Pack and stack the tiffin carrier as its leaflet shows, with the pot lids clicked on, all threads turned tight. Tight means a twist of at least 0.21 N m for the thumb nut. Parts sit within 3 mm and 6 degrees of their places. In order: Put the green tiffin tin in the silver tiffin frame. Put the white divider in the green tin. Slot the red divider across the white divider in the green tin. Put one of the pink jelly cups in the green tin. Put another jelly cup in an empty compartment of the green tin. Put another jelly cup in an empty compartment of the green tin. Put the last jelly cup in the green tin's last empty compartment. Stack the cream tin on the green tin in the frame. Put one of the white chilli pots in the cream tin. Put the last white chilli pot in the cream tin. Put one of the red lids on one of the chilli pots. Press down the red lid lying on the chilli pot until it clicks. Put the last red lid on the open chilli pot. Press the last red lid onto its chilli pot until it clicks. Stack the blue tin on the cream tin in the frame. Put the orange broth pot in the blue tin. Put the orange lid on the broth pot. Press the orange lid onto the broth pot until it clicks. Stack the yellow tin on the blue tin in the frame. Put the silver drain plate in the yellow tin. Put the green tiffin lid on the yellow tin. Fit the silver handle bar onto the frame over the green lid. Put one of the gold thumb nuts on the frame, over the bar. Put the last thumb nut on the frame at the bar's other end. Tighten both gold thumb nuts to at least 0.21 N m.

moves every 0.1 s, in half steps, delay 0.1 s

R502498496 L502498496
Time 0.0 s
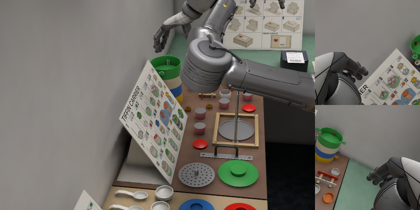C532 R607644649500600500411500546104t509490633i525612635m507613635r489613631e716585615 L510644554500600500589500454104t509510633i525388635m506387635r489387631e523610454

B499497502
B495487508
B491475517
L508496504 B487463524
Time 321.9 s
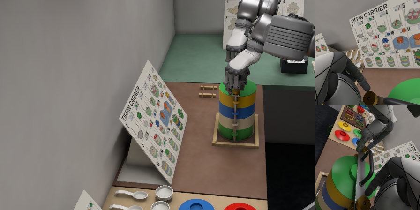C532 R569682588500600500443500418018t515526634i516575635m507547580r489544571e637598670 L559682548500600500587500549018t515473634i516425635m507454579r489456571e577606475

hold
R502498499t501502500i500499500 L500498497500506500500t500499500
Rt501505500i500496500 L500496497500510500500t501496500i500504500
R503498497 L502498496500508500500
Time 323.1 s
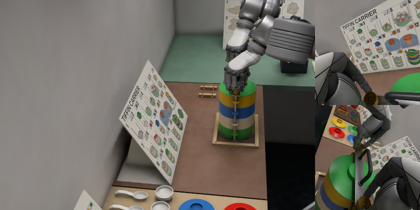C532 R569682588501600501432501426010t515531634i517568635m507547578r489544569e637600671 L559683548500600499595500531011t515470634i517433635m507453579r489456570e578606472

R503500497500582503500t504533487i506469486m500500497r500500497 L503498497503588500500t503468488i504531486m500500497r500500497
R502500496500590503500t503533487m500500497r500500497 L503498497502598499500t503469488m500500497r500500497e528520402
R500500497500588503500t503533487m500500497r500500497 L502498496500596500500t503469488m500500497r500500497
R502500499500578500500t503533487m500500497r500501497 L502498496503588500500t503469489m500500497r500500497
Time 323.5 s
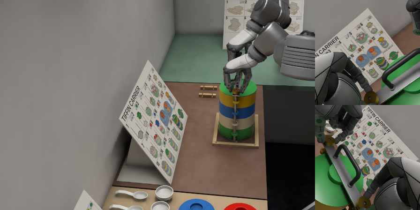C532 R569682588500600500401500485009t515532634i517567635m507547574r489544565e631609671 L559683548500600499591499458009t515469633i519433635m507453574r489456566e583610450

R502500499500568500500t503533486m500500497r500501497 L500498497503576500500t503470488m500500497r500499497
R500500497501558502500t503533486m500500497r500501497e457488450 L502498499503564500500t503470488m500500497r500499497e520496465
R502500499503550500500t503533486m500500497 L502498499503554500500t503470488m500500497r500499497
R502498499503538500500t503533487r500501498 L502498499502542499500t503470488m500499498r500499498
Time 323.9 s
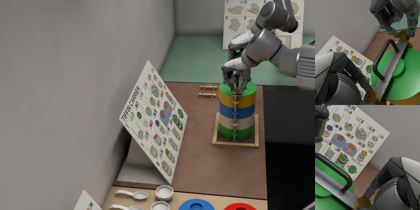C532 R569682588499600500404500529009t515532634i517567635m507547570r489545562e623607662 L559683548499600499560500420009t516468633i519433635m507453570r489455562e587610442

R502498496502520499500t503533487m500501498 L500498500502522499500t504470488m500499498
Rt503533487r500502499 L500498500502508499500t504471489m500499499r499498499
R502500499t503533487m499501499 L502498499t504470488i504531485m500499499
Rt503533487 Lt504470488
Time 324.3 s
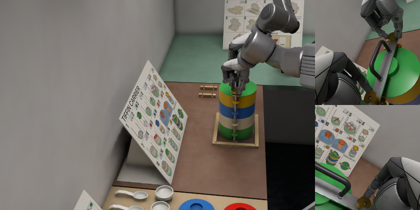C532 R569682588500600500407500537010t515532634i517567635m507548568r489547560e622606660 L559683548500600500552500414010t516468633i518433635m507452568r489453560e588609441

Rt503533487 Lt504470488
Rt502522493i504479493 Lt502480494i504521492
R502498499t500505499i501495499 L502496499t500495499i501505499
R502496499500502500500t500499500i500501500 L501496502t500501500i501500500
R502498499 Li500499500
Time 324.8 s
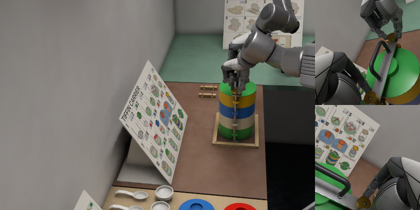C532 R569682588500600500407500537012t515530634i517568635m507548568r489547560e622606660 L559682548500600500552500414013t515470634i517432635m507451568r488453560e588609441

R502498499501488502500t500500499 L502498499500486500500
R503498500500452500500t500500499i500500499 L504498499500448500500t500500499i500499500
R504498502500418500500t500497500i500503500e552518563 L506498501500412500500t499503500i500497500e475512539
R505500503500400500500t499496500i499506500m500499505r500498504 L504500502498392501500t499504500i500497500
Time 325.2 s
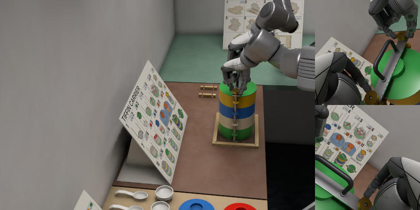C532 R569682587500600501400500506015t515528634i517570635m507548568r489547560e627608666 L559682547501600501578500438015t515471633i517428636m507451568r488453560e586611444

R504498505497396500500i499506500m500499504r500497507 L503498503498388501500e461488594
R503498503497396500500t500499500i500503500m500497505r500497507 L503498503498390501500t500501500m500501505r500502504
R501498502497406500500m500500506r500499506e528462506 L501498502498400501500m500502508r500501505
R499496498496442501500t500501500r500500504 L502498499497436503500i499499500m500502508r500501506
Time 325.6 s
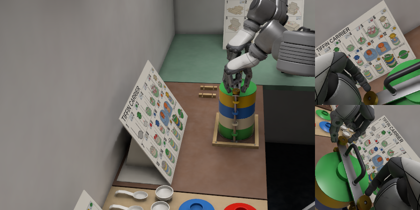C532 R569683588501600502423502437019t514525634i516575635m507546574r489544568e636605673 L559682548500600502599499512018t515474634i517426635m507453572r489455563e579608463

R497492497497480503500m500501505r500500503 Lm499500506r501501506
L502498496497496500500t500500501m500500502r501501505
R503498497500500500500m500500502 L503498497m500500502r501502504
Rm500500502r500500501 Lm500500502
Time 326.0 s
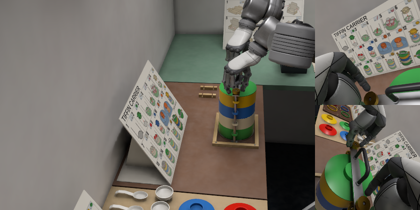C532 R569682588499600500429500430019t515526634i517575635m507547579r489544571e637604673 L559682548500600500597500522019t515474634i516425636m507453577r489455569e578607467

hold
Lm500499502r500500501
Rt500502500i499498500 L502498499500498500500t501496500i500504500
R503496497t501504500i500496500m500501500 L502496499500496500500t501494500i500505500
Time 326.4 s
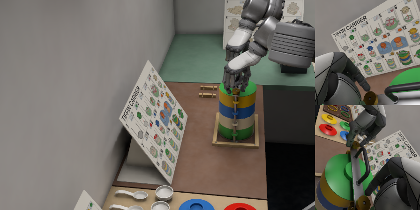C532 R569682588500600500429500430018t515526634i517575635m507546580r489544571e637604673 L559682548500600500597500523018t515473634i516426636m507453579r490457571e578607468

L502498499500496500500t501494500i500506500
Rt501504500i500496500 Lt500498500i500506500
Rt500499500i500496500 Lt500500499i500506500
Rt500498500i500496500 L500500497t501484495i502515495m500500499r500500499
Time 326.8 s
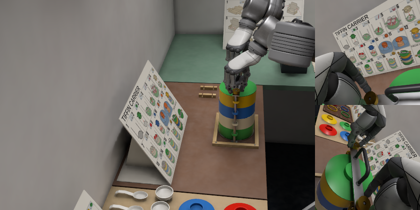C532 R569682588500600500429500430014t515529634i517571635m507547580r489544571e637603673 L559682548500600500597500524013t515471635i516431636m507453580r490457571e578607468

Rt500501500i499500500 Lt503468488i505528488m500500496r500500497
R503500497t502516496i502487496m500500499r500500498 Lt506456480i508538479
R504500499500516500500t503525493i504478492m500500496r500500497 L503498500500518500500t505457481i507536481r500500497
R504500499500546500500t502519494i503483494r500500497 L503500500500552500500t505458481m500500497r500500497e511508450
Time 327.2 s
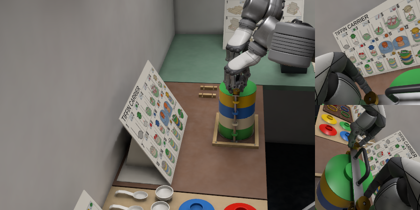C532 R569682588500600500426500433011t515531634i517569635m507547579r489544570e637604673 L559682548500600500598500520010t515469634i517433635m507453576r490456568e578607467

R503500497500562500500t502522493i503479492m500500497r500500497 L502500499500570500500t505458481i507537481m500500497r500500497
R502500496498560501500t502526491i503476490m500500497r500500497e478516489 L503500497501568502500t505459481i507537480m500500497r500500497
R500500497498552501500t503529489i504473488m500500497r500500497 L503500497503558500500t505459481m500500497r500500497
R502498499501544502500t504533487i505470487m500500497r500500497 L502500499502550499500t505459481i507538480m500500497r500499497
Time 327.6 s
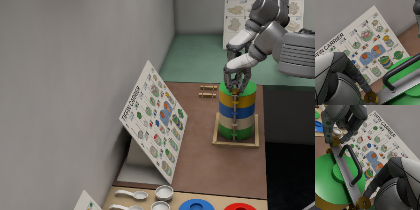C532 R569682588500600500406500466010t515531634i518567634m507547575r489544567e635607673 L559682548499600499597501477009t516468634i517432635m507452573r490456565e581609457

R502498499503530500500t504537484i505468485m500500497r500501497 L502500499502536499500t505460482m500500497r500499497
R502498499500514500500t505539482i507466483m500500497r500501497 Lt505460482m500500497
Rt505540482m500500497r500501497 L502500499t505460482m500499497r499499498
Rt505540482m500500497 L502500499500502500500t505461482
